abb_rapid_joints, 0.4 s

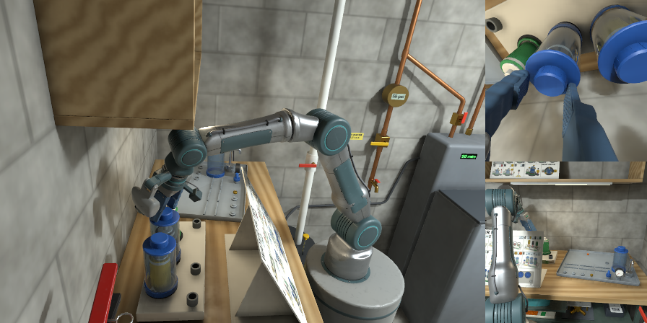R joints -47 24 73 -20 68 55, 531 418 200, 42 -3 -91, 6 100 0, 53. Torso joints 32. Base. Camera 51 1014 720, 34 -84 -42, -91 -40 7
MoveAbsJ [-46.9,24.0,72.8,-20.4,68.0,55.4], vmax, fine, tool0;
g_MoveTo 53.5;
Set_torso [31.8];
Set_base [0.0,0.0,0.0];

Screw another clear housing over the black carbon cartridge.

MoveAbsJ [-40.3,20.0,77.2,1.8,64.5,-6.2], vmax, fine, tool0;
